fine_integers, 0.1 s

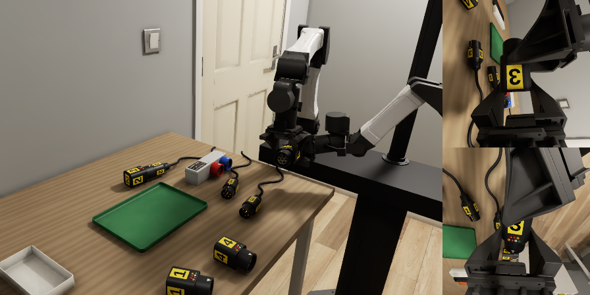R 382 -224 963, 11 6 -99, -12 99 5, 52. L 354 -235 954, 74 -67 -9, -6 -20 98, 50. Camera 1228 149 1385, -74 -53 -41, -59 80 4
38191,-22399,96302,-1742,30183,879,5166,35386,-23494,95354,16281,5477,7707,4958

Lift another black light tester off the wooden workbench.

38121,-22410,96312,-1733,30193,900,7367,35382,-23480,95107,16407,5471,7720,3958
